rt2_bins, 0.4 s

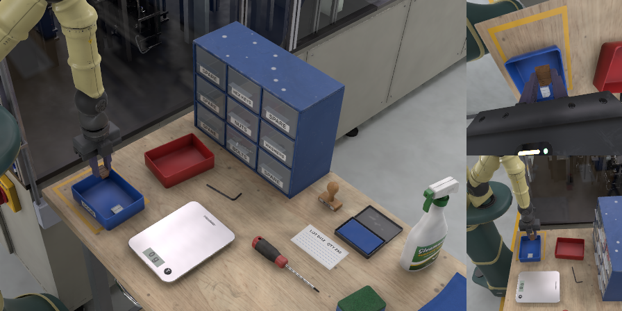R 328 -155 82, 0 0 -100, 100 0 0, 25. Camera -217 -1217 1197, 51 53 -68, 74 -67 3

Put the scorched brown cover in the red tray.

0 197 110 131 128 128 128 255
